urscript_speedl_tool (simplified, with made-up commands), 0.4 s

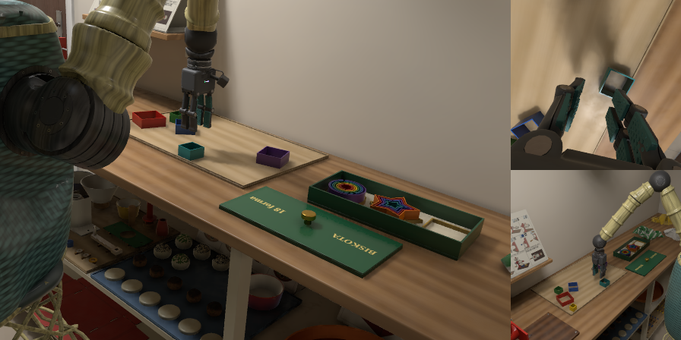R -121 437 1407, 0 100 0, -60 0 -80, 44. Base. Camera 533, 3 37 93, 100 -9 0

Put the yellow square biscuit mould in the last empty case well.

speedl(in_tool([-0.244, 0.019, 0.000, 0.00, 0.00, 0.00]), a=5)
rq_move(156)
set_base([0.000, 0.000, 0.000])
